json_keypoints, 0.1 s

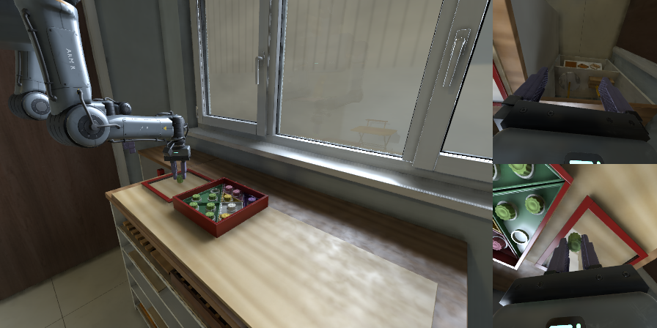R 331 -99 845, 0 1 -100, -81 59 1, 25. L 270 359 870, 0 0 -100, 0 100 0, 94. Base. Camera -25 -904 1206, 63 70 -35, 74 -67 1
{"right": {"points": [331.3, -100.1, 964.8, 349.5, -111.9, 844.7, 313.2, -85.7, 845.0]}, "left": {"points": [270.0, 359.4, 990.2, 270.0, 416.4, 870.2, 270.0, 302.4, 870.2]}, "base": [0.0, 0.0, 0.000]}

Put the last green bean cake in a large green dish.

{"right": {"points": [371.1, -131.3, 964.8, 390.3, -141.4, 844.9, 352.9, -120.4, 844.8]}, "left": {"points": [270.3, 359.6, 990.3, 270.3, 416.6, 870.3, 270.3, 302.6, 870.3]}, "base": [0.1, -0.1, 0.000]}
